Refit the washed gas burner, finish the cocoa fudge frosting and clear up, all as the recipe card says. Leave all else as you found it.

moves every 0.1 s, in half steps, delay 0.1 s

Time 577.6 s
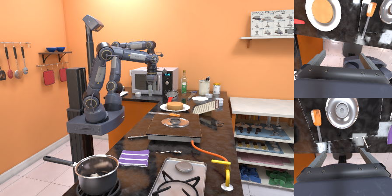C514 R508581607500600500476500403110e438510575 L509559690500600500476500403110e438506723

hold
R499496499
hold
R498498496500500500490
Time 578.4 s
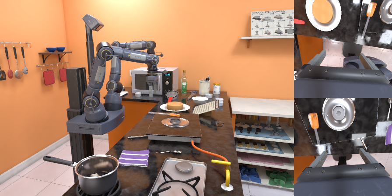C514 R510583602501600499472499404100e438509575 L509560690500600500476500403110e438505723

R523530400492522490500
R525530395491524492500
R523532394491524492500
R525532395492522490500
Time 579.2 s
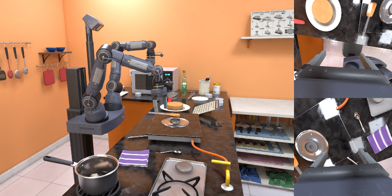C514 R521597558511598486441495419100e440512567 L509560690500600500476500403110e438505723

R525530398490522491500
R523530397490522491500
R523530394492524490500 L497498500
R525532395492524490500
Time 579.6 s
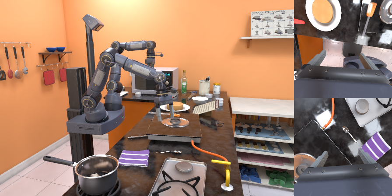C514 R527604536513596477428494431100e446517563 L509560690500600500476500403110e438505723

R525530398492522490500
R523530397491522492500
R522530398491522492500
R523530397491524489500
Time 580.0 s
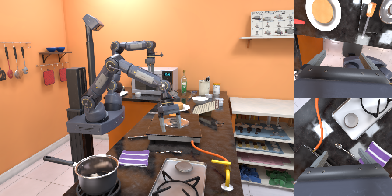C514 R532611513514594470417495445100e454526558 L509560690500600500476500403110e438505723

R525528398491524489500
R523530397491522492500
R522530401491522492500
R521528408492520490500
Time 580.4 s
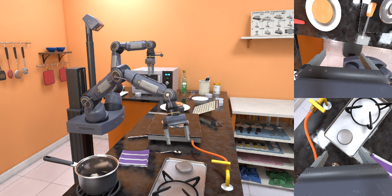C514 R537618491514591462408498460100e463539552 L509560690500600500476500403110e438505723

R516520428494516492500
R509510457496510496500
R503502481
hold
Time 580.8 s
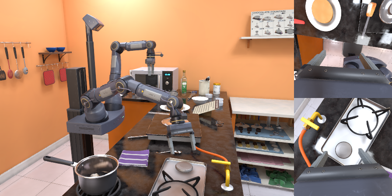C514 R541622478514589457405500470100e469554547 L509560690500600500476500403110e438505723

R499498501
hold
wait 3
R497496503
hold
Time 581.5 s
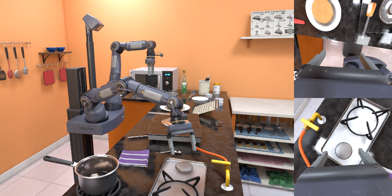C514 R541622477514589457405500470100e469555547 L509560690500600500476500403110e438505723

hold
hold
R497510500
R499524501
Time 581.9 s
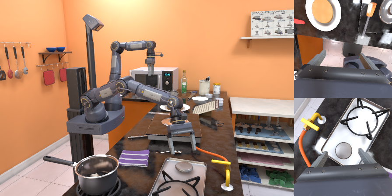C514 R541622478514589457405500470100e469555547 L509560690500600500476500403110e438505723

R500546500
R501560499
R501560499
R500548497
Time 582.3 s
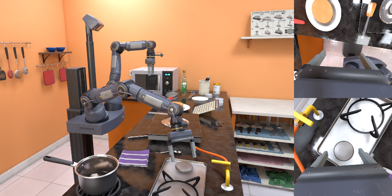C514 R541633477514589457405500470100e471559546 L509560690500600500476500403110e438505723

R500534497
R499524499
R500512500
hold
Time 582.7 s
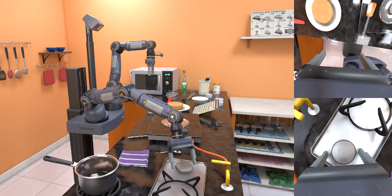C514 R541640476514589457405500470100e472565545 L509560690500600500476500403110e438505723

hold
hold
R497498503499502499460
R497498503499502499460
R499498501500500500460
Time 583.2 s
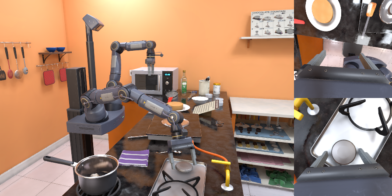C514 R542640477514589456404500471100e472565545 L509560690500600500476500403110e438505723

hold
R499498501500500500460
R499498501500500500490
R499490501500500500490
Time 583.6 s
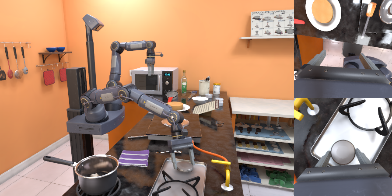C514 R542640476514589456404500470080e472565545 L509560690500600500476500403110e438505723

R497474503500500500490
R498454509499498499500
R497442519499494499500
R499442540500488500500e481436509
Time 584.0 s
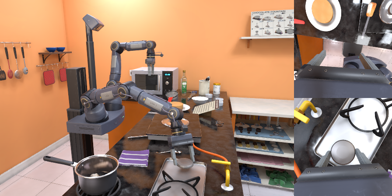C514 R542635478514589456405500469080e471562546 L509560690500600500476500403110e438505723

R502452569500480500500
R505464593500474500500
R504472603500470500500
R504474606500468500500
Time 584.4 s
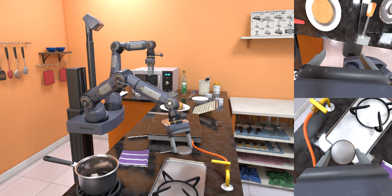C514 R542626493521589459411500455080e467545550 L509560690500600500476500403110e438505723

R504472609500468500500
R504474606501470501500
R504474609501468501500
R504476606500468500500
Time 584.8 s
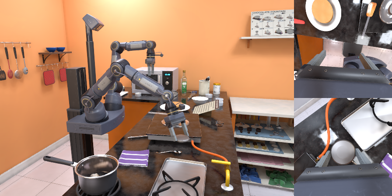C514 R544621515530589465424500435080e461532558 L509560690500600500476500403110e438505723

R505474607500468500500
R504474609500468500500
R504474606500470500500
R502474607500470500500
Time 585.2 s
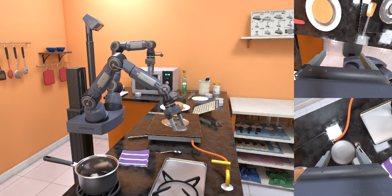C514 R545616538537589473441500419080e457524564 L509560690500600500476500403110e438505723

R502474607501468501500e485484513
R502474607500468500500e486486512
R502476607500468500500
R503474610500468500500
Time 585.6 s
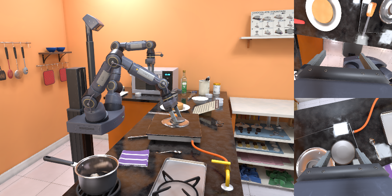C514 R546611561542589482461499408080e453520568 L509560690500600500476500403110e438505723

R503474610500468500500
R502474607500468500500
R502476602500468500500
R500480586503474500500
